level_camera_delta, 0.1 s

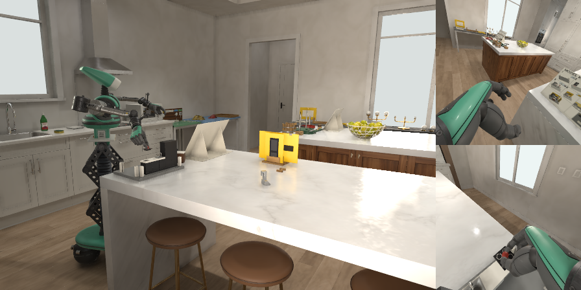R -418 337 1730, 49 87 -5, -11 1 -99, 4, tips 16 33 124, 16 59 125, 7 45 63, -10 43 56, -22 41 51. L -515 231 2732, 50 65 -58, -76 0 -65, 64, tips 15 -7 124, 24 -86 125, 6 -86 125, -10 -40 66, -22 -40 59. Base. Camera 519, 0 19 98, 100 0 0

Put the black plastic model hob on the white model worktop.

R495535489499509500496t501510497i501491497m500500500r500499500l500500500 L500500500500500500501t500500500i500500500m500500500r500500500l500500499
